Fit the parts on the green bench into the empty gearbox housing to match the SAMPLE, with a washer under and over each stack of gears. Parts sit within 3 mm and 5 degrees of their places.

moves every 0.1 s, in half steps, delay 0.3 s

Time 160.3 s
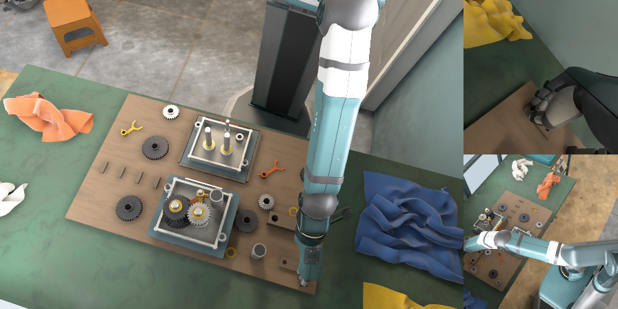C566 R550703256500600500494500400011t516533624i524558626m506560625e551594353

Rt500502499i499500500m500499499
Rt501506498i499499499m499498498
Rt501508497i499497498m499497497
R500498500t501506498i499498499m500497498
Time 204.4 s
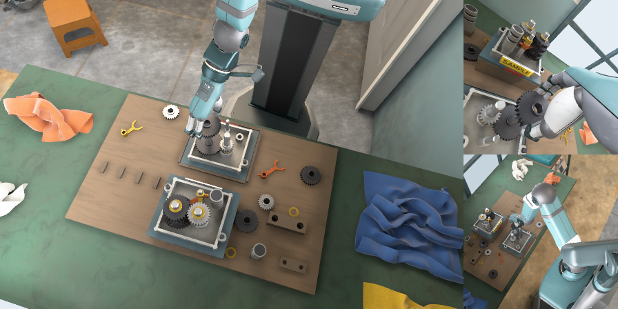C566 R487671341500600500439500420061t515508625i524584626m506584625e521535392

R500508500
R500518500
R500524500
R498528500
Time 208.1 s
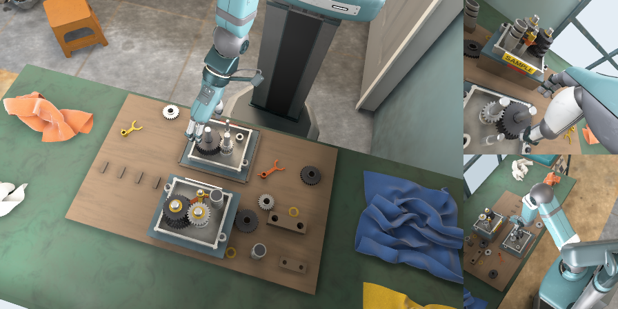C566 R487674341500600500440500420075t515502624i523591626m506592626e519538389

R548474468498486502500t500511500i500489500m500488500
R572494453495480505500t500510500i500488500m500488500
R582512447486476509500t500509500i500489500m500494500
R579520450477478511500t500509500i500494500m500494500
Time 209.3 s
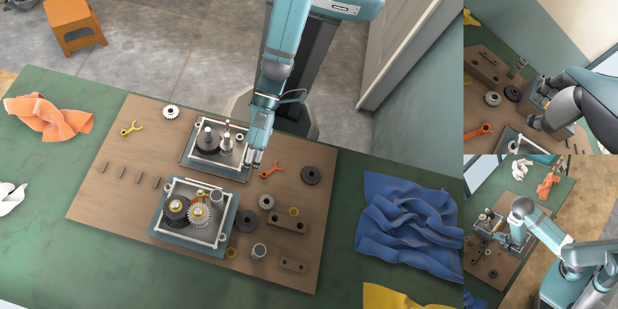C566 R519678318490595472470470409027t515526624i523567625m506568625e532548373

R507528497
R502510500
hold
hold
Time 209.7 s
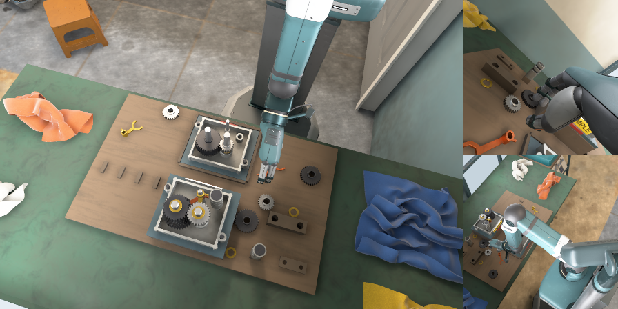C566 R526689314492595470476469408028t515525625i523568626m506568626e536559365

R498520500
R498542500
R500550500
R500544500
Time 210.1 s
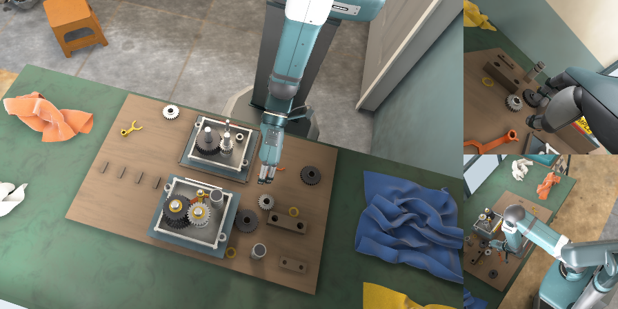C566 R527689314492595470476469408028t515525625i523568626m506568626e536560364

R500534500
R502524502
R509512512500498500500
R519504523
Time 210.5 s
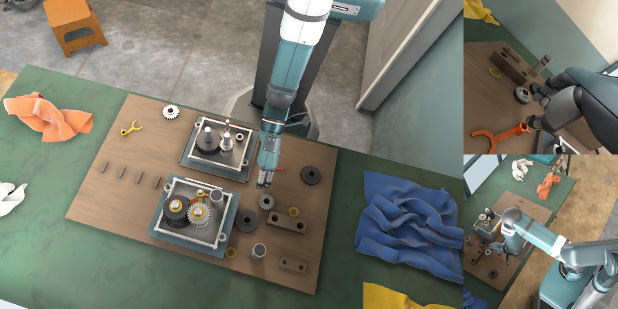C566 R526699314492595470476469408028t515525625i523568626m506568626e535568360

R524502530500496500500t501498500
R522500528500496500500
R514498520
R506492508t501497501
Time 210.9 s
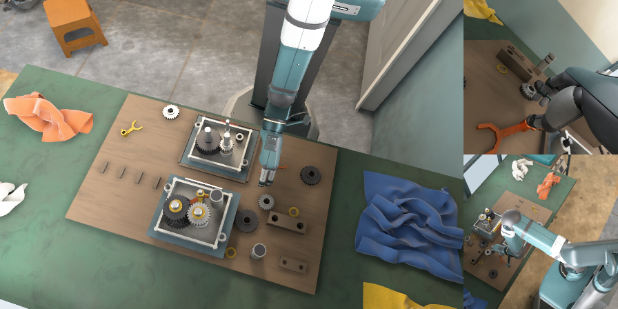C566 R529701317493595470477469408026t515527624i523568626m506568626e535571359

R503474503498500500500
R507454506496498501500t500499500
R528444523489494504500t500501500
R548446540481490504500
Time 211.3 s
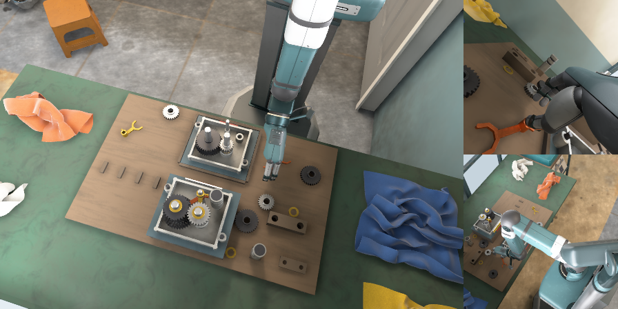C566 R531700320493595470478469407028t515525625i523568626m506568626e537571359

R563464549479488503500
R561488547481486502500
R542514532487490501500
R519530515
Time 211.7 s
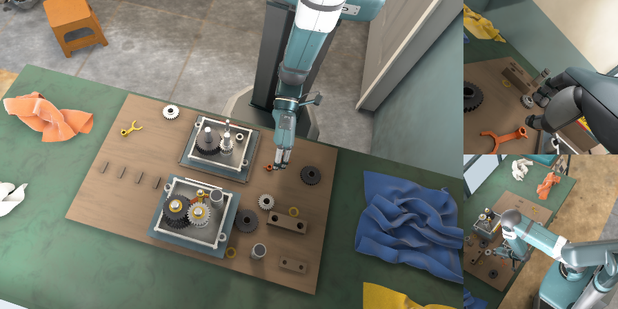C566 R538689325492592461483460410028t516525625i523568626m506568626e540564361

R505524503
hold
R502500500
hold
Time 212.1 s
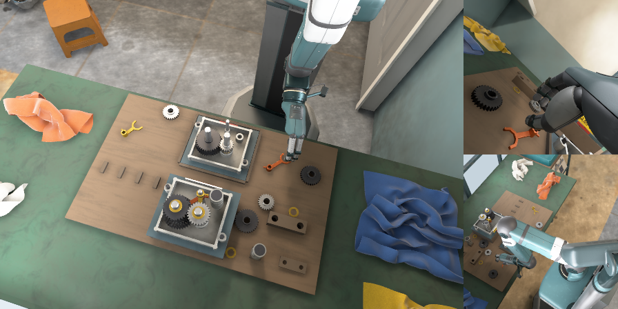C566 R545692331494589454488454412028t516525625i523568626m506568626e545572357

R500504500
R499522496
R499542494
R501550496
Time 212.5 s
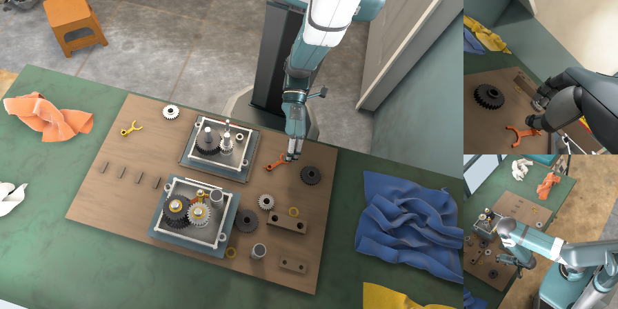C566 R545692331494589454488453412028t516525625i523568626m506568626e545573357

R500544498
R500532500
R502520498
R508508481500496500500
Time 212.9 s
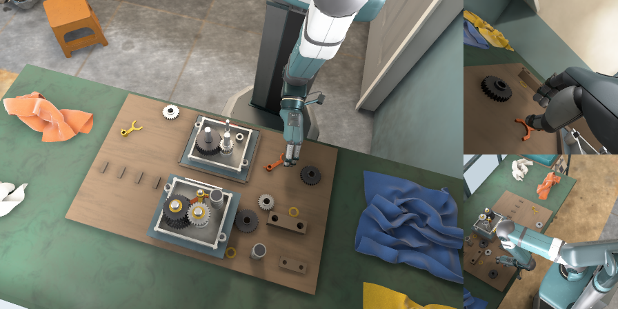C566 R545699330494588454488453412028t516525625i523568626m506568626e545581355

R515502462500494500500
R514502450
R508500446500496500500t499499500
R498500446
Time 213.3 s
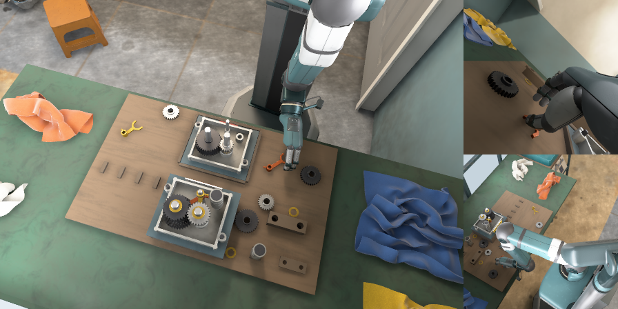C566 R546704327495588454490453412027t515526625i523568626m506568626e545585354

R490500446500502500500
R478500452500504500500
R471500454498506500500
R464500461498506500500
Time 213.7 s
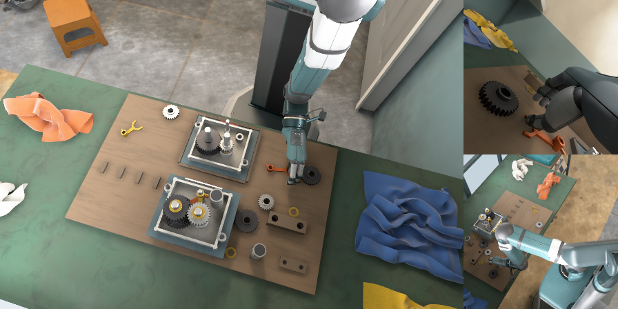C566 R548704318495588454492453412027t515526625i523568626m506568626e547583354

R456502467500508500500
R450500476500510500500
R446500484500510500500t500498500
R445500491500510502500
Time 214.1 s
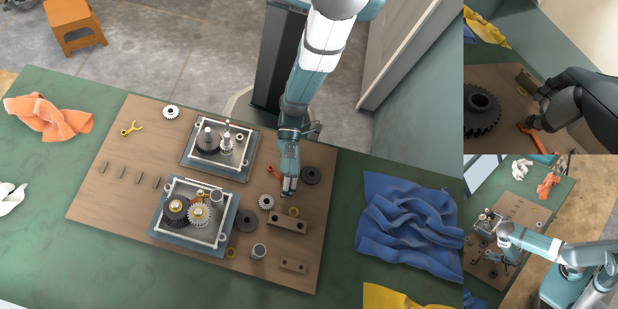C566 R541704308494588453488453413027t515526625i523568626m506568626e545582355

R445500500500512502500
R446502512500512500500
R448502519500512500500
R461500518500508500500t499499500
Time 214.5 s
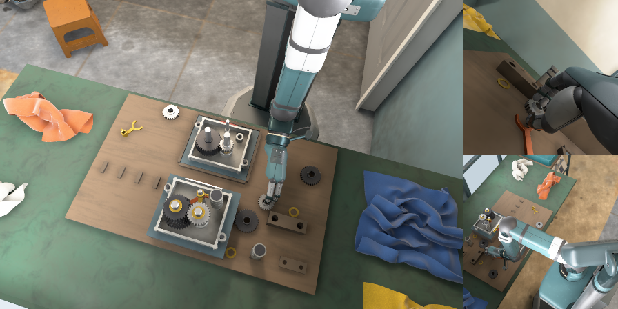C566 R531704305490588454481453414028t515525624i523568626m506568626e539582356

R474500515500506500500
R486498507
R495490503
R502468502504500499500
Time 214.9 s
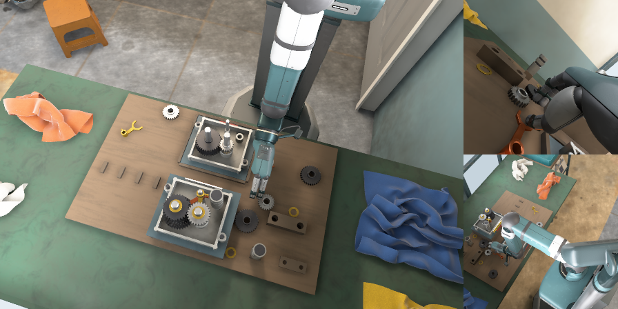C566 R522704308487588455475453415028t516525624i523568626m506568626e532582357

R506446508513498497500
R520434527533496491500t500501500
R538436550551494485500
R548450566557494484500
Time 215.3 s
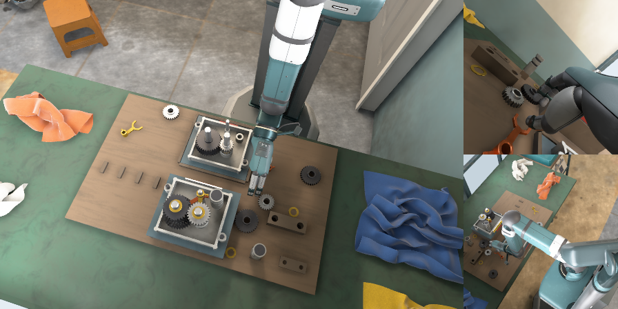C566 R521701309487589456474454415028t515525624i523568626m506568626e532579358

R548470566553494485500
R534502547537496490500
R517524522520498494500
R506524508
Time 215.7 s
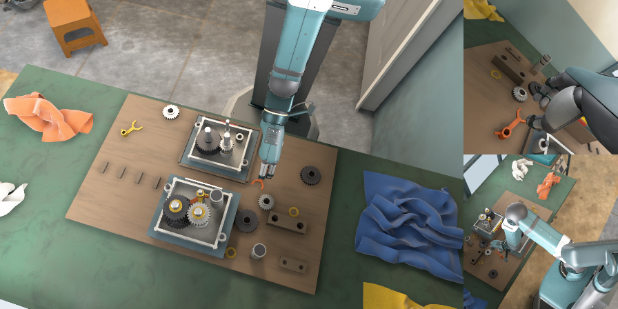C566 R527689318495598483475482405028t515525624i523568626m506568626e536555367

hold
R502500500
hold
R500504498
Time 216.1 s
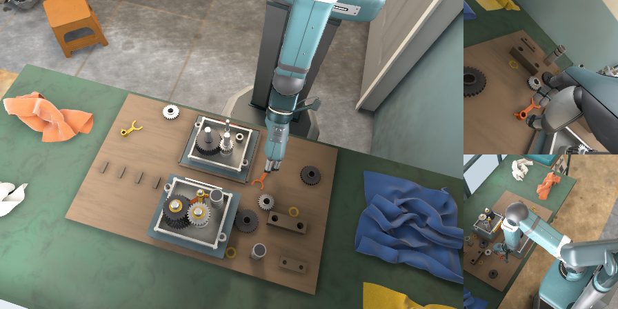C566 R532692325500600500476500403027t515526624i523568626m506568626e539552368

R497522497
R497542497
R496552499
R498550500
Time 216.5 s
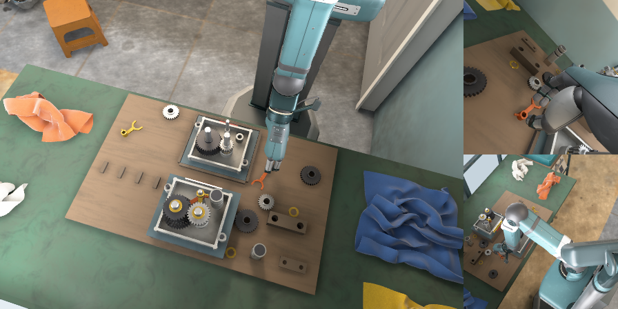C566 R532692325500600500476500403027t515526624i523568626m506568626e539552368

R500540500
R500528500
hold
hold
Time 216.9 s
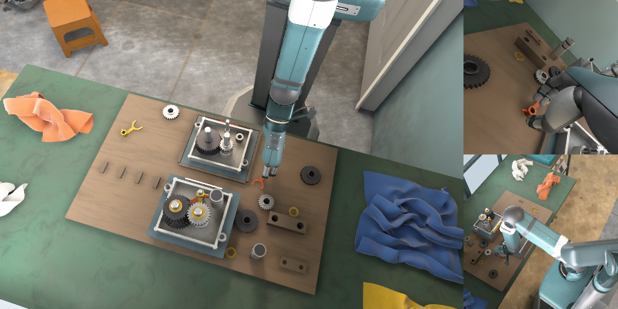C566 R532702325500600500476500403027t515526624i523568626m506568626e537561363

R500500502
hold
Rt500504500i500494500m500494500
hold
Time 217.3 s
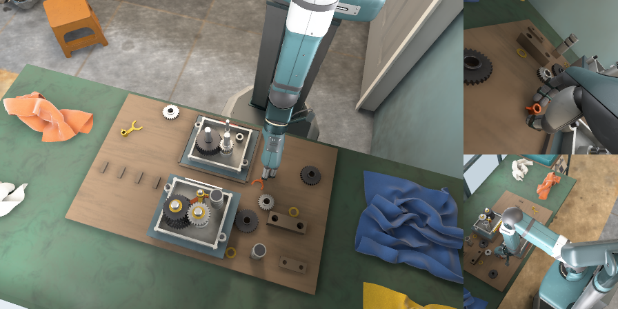C566 R532705325500600500476500403027t515526624i523568626m506568626e537564362

Rt500504500i500494500m500494500
Rt500504500i500494500m500494500
Rt500504500i500494500m500494500
Rt500504500i500493499m500494499
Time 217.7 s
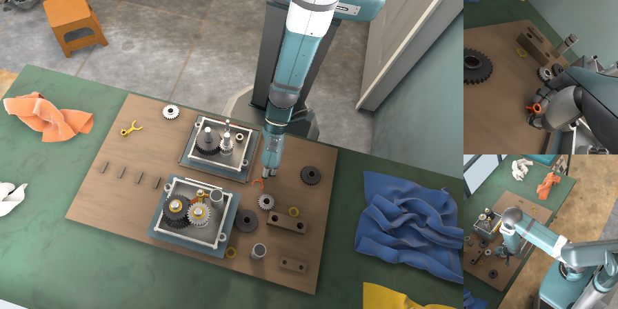C566 R532705325500600500476500403019t515529624i523563626m506563626e537564362

Rt499500500i500497499m500499499
Rt500505499i500497499m500498499
Rt501511496i499496498m500497498
Rt502515496i499494498m500495498
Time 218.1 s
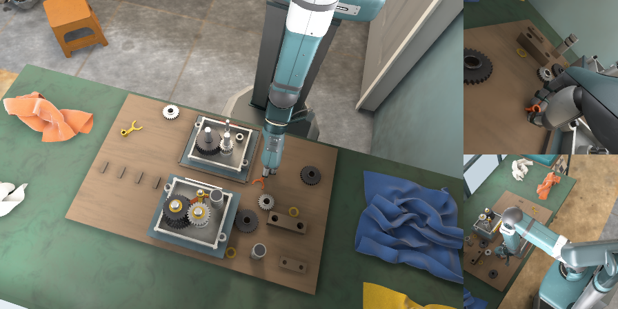C566 R532705325500600500476500403012t515531625i524557626m506558626e537564362

R500498500t502513496
R500484500i498493498m500494498
R498466500m500493497
R493440505500502500500
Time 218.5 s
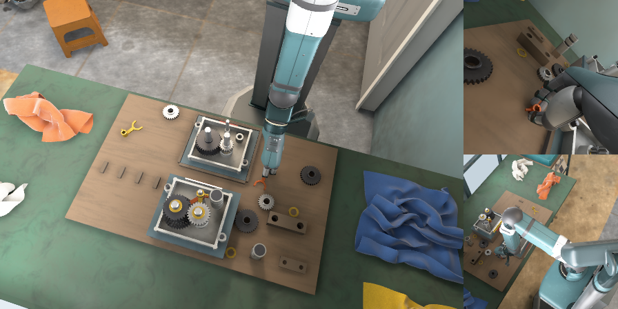C566 R532705325500600500476500403009t515533624i524557625m506558625e537564362

R487418511498504500500
R472404522498508502500
R458402533498512502500
R442410546498518502500
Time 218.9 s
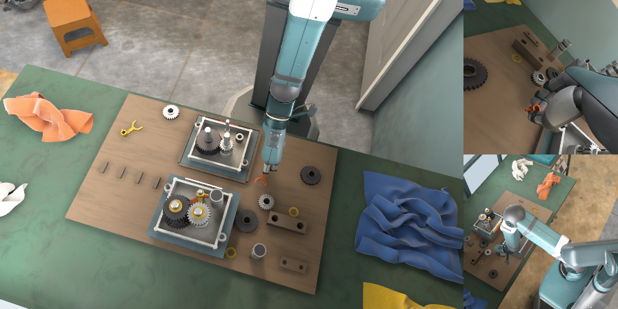C566 R531696326500600500475500403009t515533624i524557626m507558625e537558365

R432422554498520500500
R425434559500524502500
R420440562498526502500
R418452563498526502500
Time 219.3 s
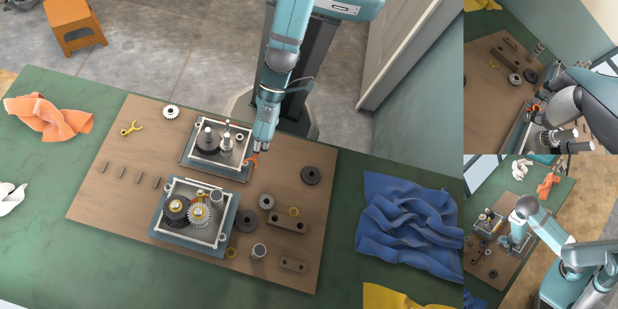C566 R522677333499600497466497406009t515533624i524557626m507558625e535541378

R423468560500524502500
R445500543500518500500
R468526525500510500500
R483528511
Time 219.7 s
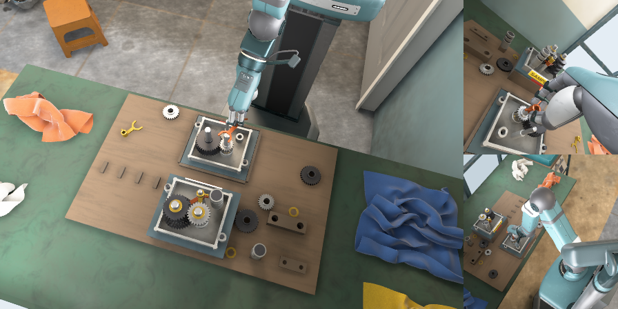C566 R509667343498600496452496412009t515533624i524557626m507558625e531530393

hold
hold
R500498502500500500500
R498500500500502498500
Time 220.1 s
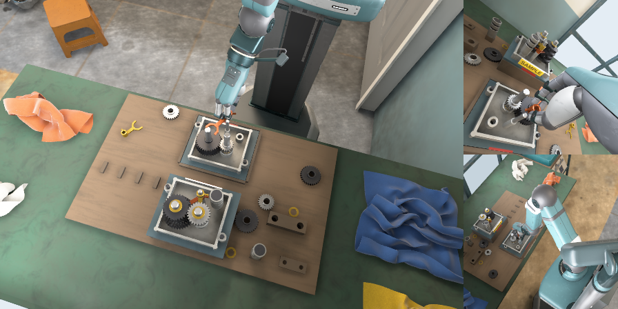C566 R501669349498600496444496417009t515533624i524557626m507558625e526532393

R494504501494518488500
R491506502490532479500
R493508503491526484500
R498510502
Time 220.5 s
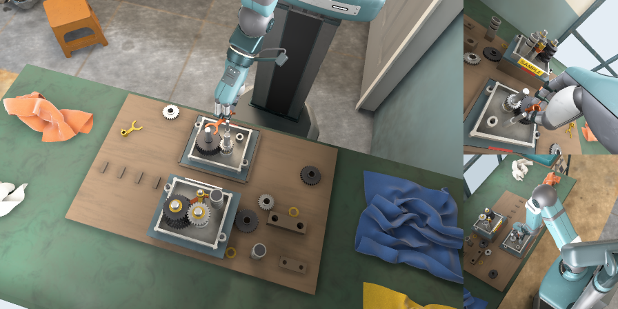C566 R501669349499600496443496418009t515533624i524557626m507558625e526532393

R500516500
R500520500500500500500
R498520500
R498518500
